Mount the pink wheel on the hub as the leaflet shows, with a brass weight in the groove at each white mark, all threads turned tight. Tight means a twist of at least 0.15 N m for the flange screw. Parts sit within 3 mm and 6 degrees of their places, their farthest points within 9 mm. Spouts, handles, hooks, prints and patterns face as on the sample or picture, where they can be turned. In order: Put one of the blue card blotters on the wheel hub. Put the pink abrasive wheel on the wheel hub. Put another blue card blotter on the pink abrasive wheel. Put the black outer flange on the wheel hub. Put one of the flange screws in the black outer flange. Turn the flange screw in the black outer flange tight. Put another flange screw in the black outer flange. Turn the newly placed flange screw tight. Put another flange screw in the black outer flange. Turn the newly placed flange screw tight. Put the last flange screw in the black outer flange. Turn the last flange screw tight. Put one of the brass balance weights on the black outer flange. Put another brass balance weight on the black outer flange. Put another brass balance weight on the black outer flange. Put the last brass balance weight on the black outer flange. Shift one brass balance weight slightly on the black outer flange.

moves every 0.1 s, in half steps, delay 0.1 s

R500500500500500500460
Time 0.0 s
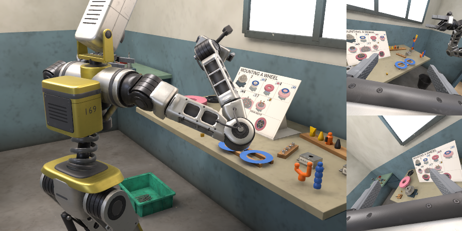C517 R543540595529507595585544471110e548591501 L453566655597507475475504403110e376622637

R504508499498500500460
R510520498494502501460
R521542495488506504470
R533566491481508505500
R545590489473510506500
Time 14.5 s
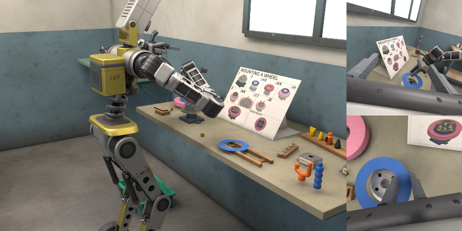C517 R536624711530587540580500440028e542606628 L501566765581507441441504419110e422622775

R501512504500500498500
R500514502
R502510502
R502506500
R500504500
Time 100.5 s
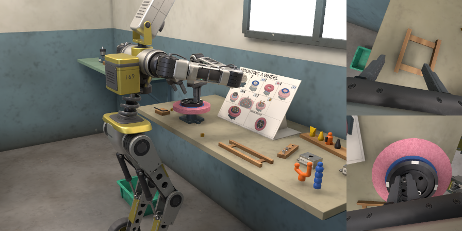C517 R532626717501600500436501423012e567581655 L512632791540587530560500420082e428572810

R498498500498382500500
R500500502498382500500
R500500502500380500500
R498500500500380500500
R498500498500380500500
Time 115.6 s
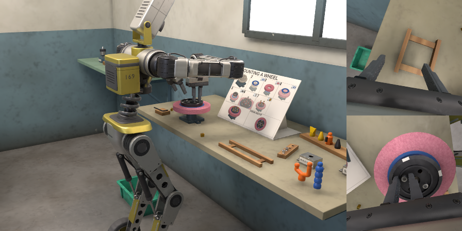C517 R532626717500600500407500464020e568571655 L512632791540587530560500420082e428572810

hold
R500500500500550500480e502494498
R500500500500600500500
R500500500500618500500
R500500500500620500500
R500500500500620500500
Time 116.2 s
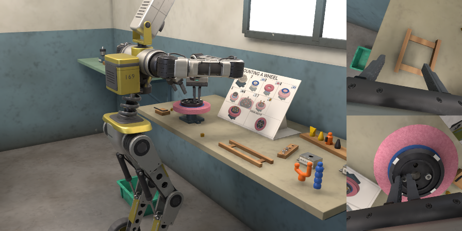C517 R532626717500600500402500521012e568571655 L512632791540587530560500420082e428572810

R500500500500620500500
R500500500502620500500
R500500500502620500500
R500498500500618500500
R500498500500618500500
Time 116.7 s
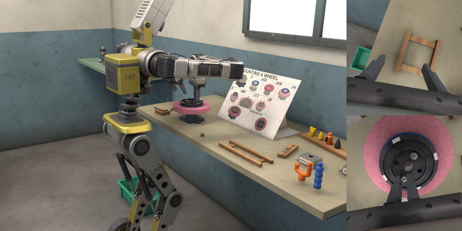C517 R531626717500600500477500597012e568573655 L512632791540587530560500420082e428572810

R500498500500620500500
R500498500500620500500
R500498500500620500500e500500500
R500498500500620500500
R500498500500620500500
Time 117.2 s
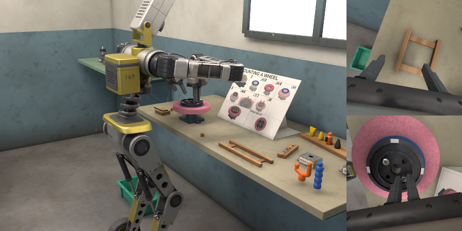C517 R531626717500600500578500563012e568575655 L512631791540587530560500420082e428572810

R500498500500618500500
R500498500500618500500
R500498500500620500500
R500498500500620498500
R500498500500620498500
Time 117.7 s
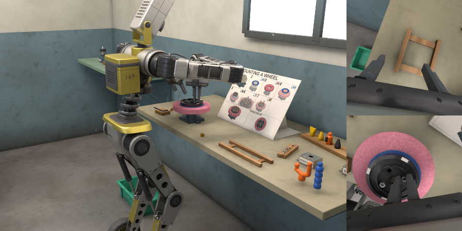C517 R532626717500600500591500458012e568577655 L512632791540587530560500420082e428572810

R500498500502620500500
R500498500502618500500
R500498500500618500500e500502500
R500498500500620500500
R500498500500620500500
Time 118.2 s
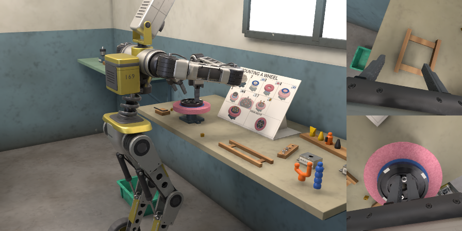C517 R532626717500600500502500400012e567579655 L512632791540587530560500420082e428572810

R500498500500612500500
R500498500500570500500
hold
R500498500500504500500
hold
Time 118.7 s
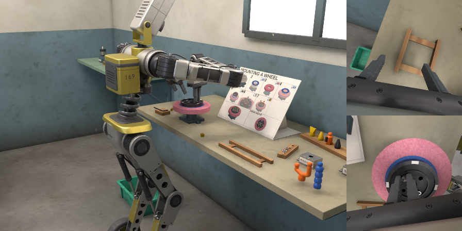C517 R532626717500600500433500426012e567581655 L512631791540587530560500420082e428572810

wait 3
R500496500
hold
hold
R500496500500452500510
R500496500500402500508
R500496500500384500500
R500500500500384500500
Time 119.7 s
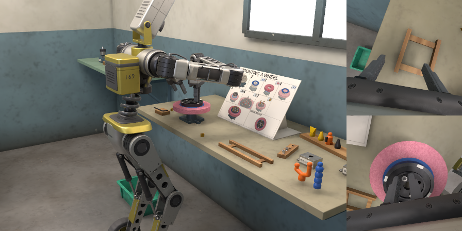C517 R532625717500600500462500407020e567580655 L512631791540587530560500420082e428572810

R500502500500382500500
R498502498500382500500
R500500498498384500500
R500500500498384500500
R500500502500382500500
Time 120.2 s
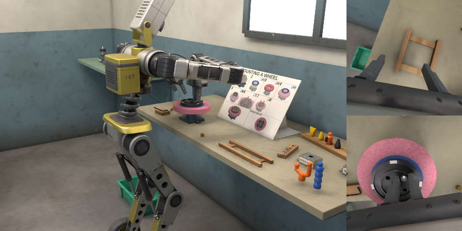C517 R532625717500600500565500424020e568578655 L512632791540587530560500420082e428572810

R500500500500382500500
R500500500500384500500
R500500500500384500500
R500500500500382500500
R500500500500382500500
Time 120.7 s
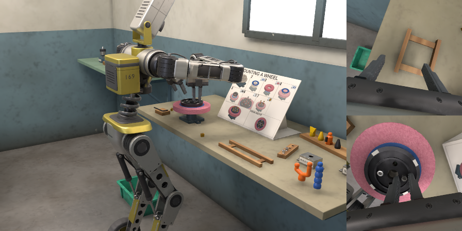C517 R532625717500600500597500523020e568576655 L512632791540587530560500420082e428572810

R500500500500384500500
R500500500498384500500
R500500500498382500500
R500500500500382500500e502490498
R500500500500384500500
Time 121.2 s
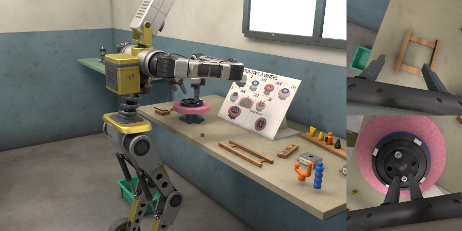C517 R531626717500600500513500599020e568574655 L512632791540587530560500420082e428572810

R500500500500384500500
R500500500500384500500
R500500500498390500500
R500500500498430500500
hold
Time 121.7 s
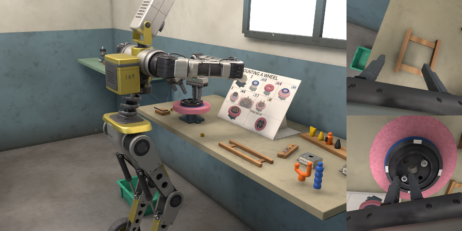C517 R532626717500600500426500567020e568572655 L512631791540587530560500420082e428572810

hold
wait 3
R500502500
hold
hold
hold
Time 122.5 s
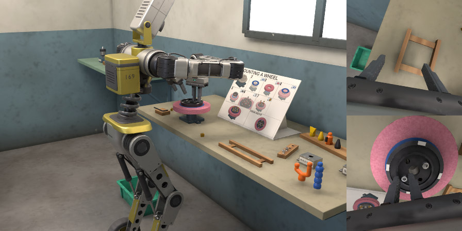C517 R532626717500600500419500559020e568572655 L512632791540587530560500420082e428572810

R500500500500548500480
R500500500502598500500
R500500500502618500500
R500500500500620500500
R500500500500618500500e502500498
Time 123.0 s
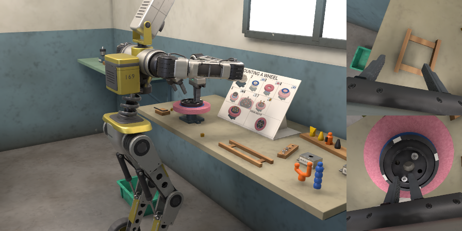C517 R532626717500600500465500594020e568573655 L512632791540587530560500420082e428572810

R500500500500618500500
R500500500500620500500
R500500500500620500500
R500500500500618500500
R500500498500618500500
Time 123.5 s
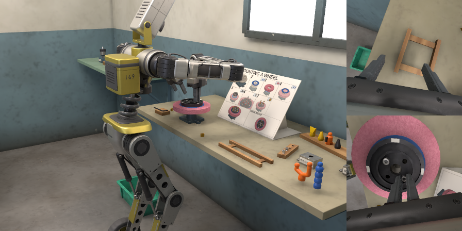C517 R532626717500600500569500573010e568575655 L512631791540587530560500420082e428572810

R500498498500620500500
R500498498500620500500
R500498500500618500500
R500498500500610500500
R500498500500570498500
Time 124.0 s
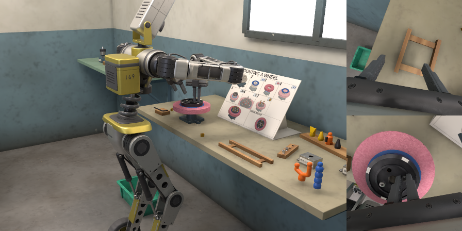C517 R532626717500600500596500471010e568577655 L512632791540587530560500420082e428572810

hold
R500498500500504500500
hold
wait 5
R500496500500544500500
R500496500500586500500
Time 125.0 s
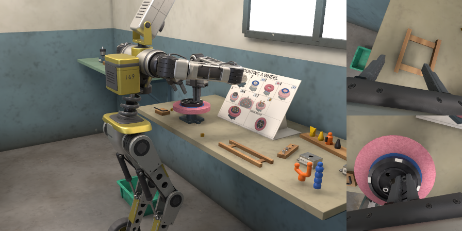C517 R532626717500600500582500443010e568578655 L512632791540587530560500420082e428572810

R500496500502602500500
R500498500502596500500
R500498500500562500500
R502498500e500492502
hold
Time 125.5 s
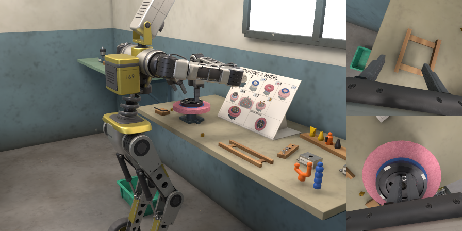C517 R531626717500600500524500403012e567580655 L512631791540587530560500420082e428572810

R504498499500500498500
hold
R500500500500500500500
hold
hold
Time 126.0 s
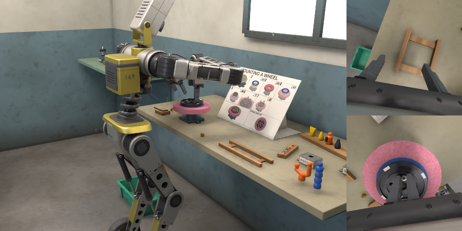C517 R531626717500600500518500402012e568579655 L512631791540587530560500420082e428572810

hold
R500500500500498500510
R500500500500498500508
hold
hold
hold
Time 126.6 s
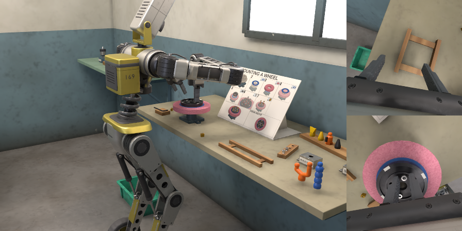C517 R531626717500600500519500402022e568579655 L512632791540587530560500420082e428572810

R502494500
R504488497
R512484488500498498500
R522484474
R539490451500494500500
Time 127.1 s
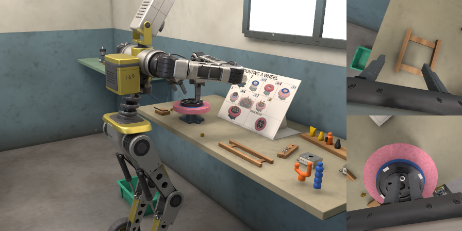C517 R533623715501600500520500402020e568577654 L512632791540587530560500420082e428572810

R558498428500490500500
R571508410500490500500
R576514403500488500500
R580516401500488500500
R579516399498488500500
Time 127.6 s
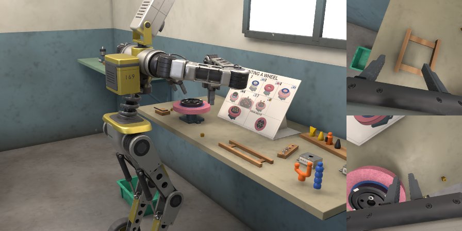C517 R548624696501600500528500404020e568576627 L512632791540587530560500420082e428572810

R579516399498488500500
R580514401500488500500
R582514400500488500500
R579516399500486500500
R579516399500486498500
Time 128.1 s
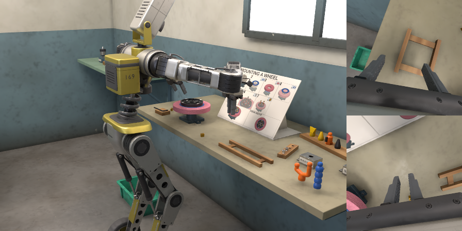C517 R572628666500600500539501408020e555574598 L512632791540587530560500420082e428572810

R580516401498486498500
R580516401498488498500
R580516401500488500500
R581514398500486500500
R580514401500486498500
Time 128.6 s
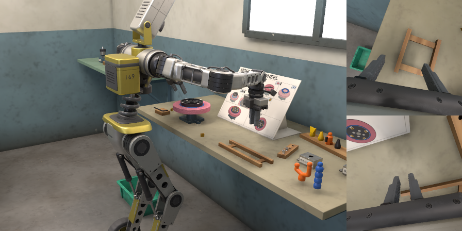C517 R594633638500600500550500413020e545570586 L512631791540587530560500420082e428572810

R580516401500488498500
R580516402500488498500
R571518412498488500500
R561518424498488500500e524508523
R544516447e521502521
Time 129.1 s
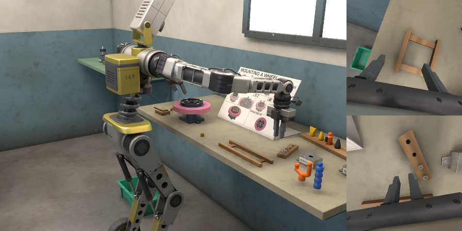C517 R612637614500600500558500419020e546572587 L512631791540587530560500420082e428572810

R530512469500494498500
R514506488
hold
hold
hold
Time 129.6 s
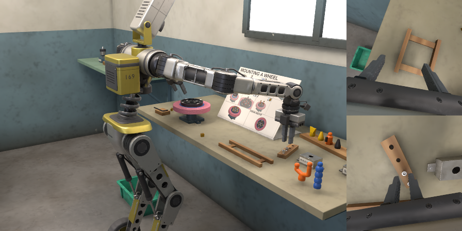C517 R619639605500600500562500422020e549572590 L512632791540587530560500420082e428572810

hold
R500502500
hold
R500502502
hold
hold
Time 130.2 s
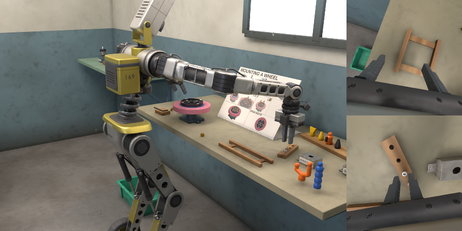C517 R619640605500600500562500422020e549572590 L512632791540587530560500420082e428572810

hold
R500506500
R502514498
R502522498
R502526498
R500522500
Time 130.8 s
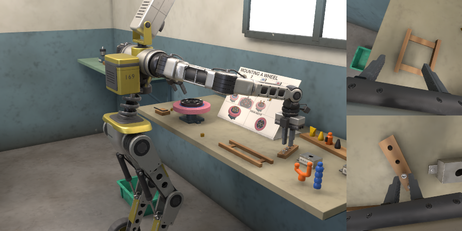C517 R619643605500600500562500422020e550573591 L512632791540587530560500420082e428572810

R500516500
R500510500
R500506500
hold
hold
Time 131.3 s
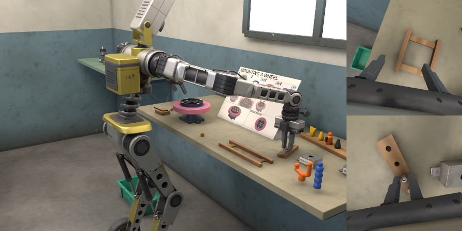C517 R619647605500600500562500422020e550574592 L512632791540587530560500420082e428572810

hold
R500500500500502500480
hold
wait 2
R500498500
R500492500
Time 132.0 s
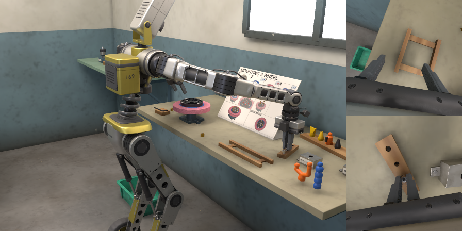C517 R619647605500600500561500421012e550574592 L512632791540587530560500420082e428572810

R498478502500492500500
R493462509500482500500
R487446518500466500500
R480432525500448502500
R473426537500434502500
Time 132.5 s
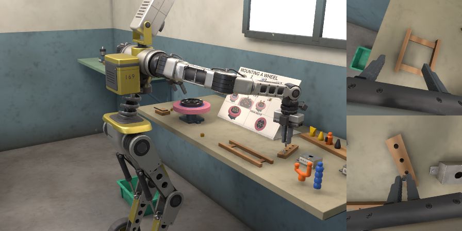C517 R618639607501600500572499431012e549572589 L512632791540587530560500420082e428572810

R465432548500424500500
R456448557500418500500
R450468567500416502500
R445484575500416502500
R442494580500418502500
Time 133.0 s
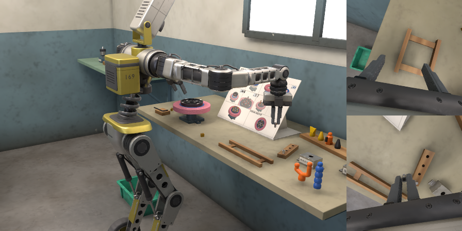C517 R608623621500600500600500495012e545569585 L512631791540587530560500420082e428572810

R439498578500418502500
R435500579500416500500
R431500576502416500500
R428500570500418502500
R425498564500418502500
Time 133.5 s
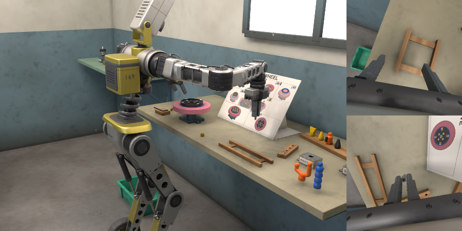C517 R591622642501600500573499568012e545569586 L512632791540587530560500420082e428572810

R421498563500418502500
R418498561500418502500e519498515
R418500561500416500500
R420498561500416500500
R418498559500418502500
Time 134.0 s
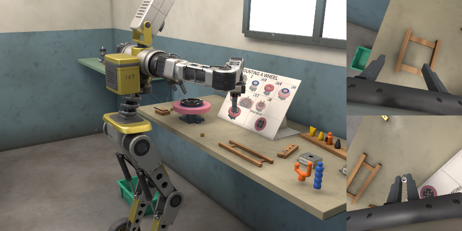C517 R569622660501600500503500600012e550570590 L512631791540587530560500420082e428572810

R418498559500418502500
R420498561500418500500
R425498566500418500500e547510582
R432498571500418502500e547506594
R437500577500418502500e542506611
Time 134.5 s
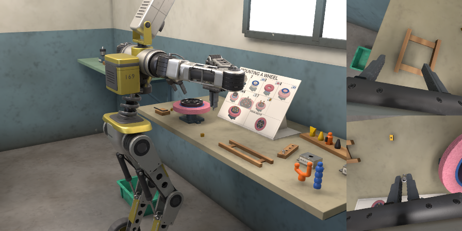C517 R549621675501600500437501578012e561573606 L512631791540587530560500420082e428572810

R440500582500418500500
R445498586500418500500
R447498585500418500500
R448498581500422502500
R453498572500430502500
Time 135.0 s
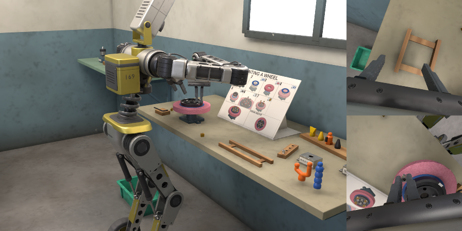C517 R532621699501600499400501503012e569575639 L512631791540587530560501420082e428572810

R464498556502444500500
R478500538502464500500
R489500520502480500500
hold
hold
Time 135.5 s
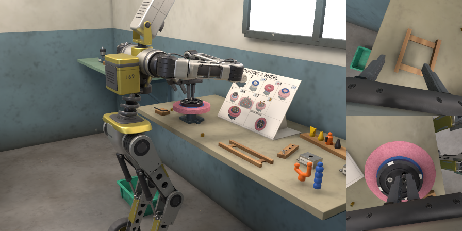C517 R523621712500600500408500460012e568575657 L512632791540587530560500420082e428572810

R500500500
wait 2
R500504500
R500506500
R502510500
R502512500
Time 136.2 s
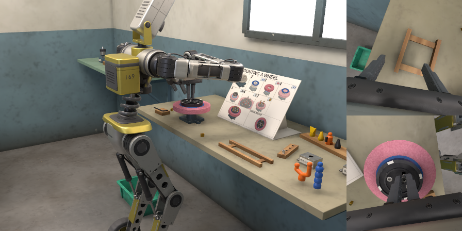C517 R523621713501600500409501459012e568575657 L512632791540587530560500420082e428572810

R502512500
R500512500
R500512500
R500508500
R500506500
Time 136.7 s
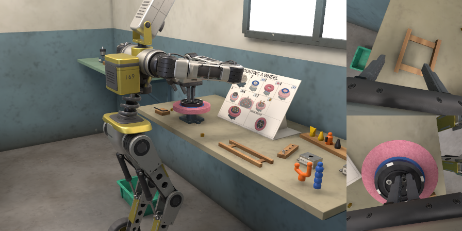C517 R523625712501600500409501459012e568577656 L512632791540587530560500420082e428572810

hold
hold
R498502500500548500500
R498502500500598500500
R498504500500618502500
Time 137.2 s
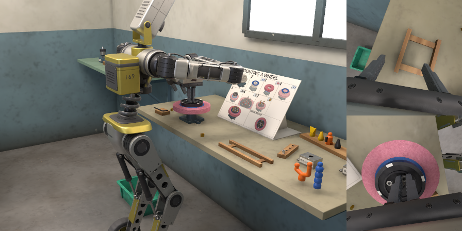C517 R524625713501600500407501463010e568577656 L512632791540587530560500420082e428572810

R498504500500618502500
R498504500500618500500
R498504500500620500500
R498504500502620500500
R498504500502618500500
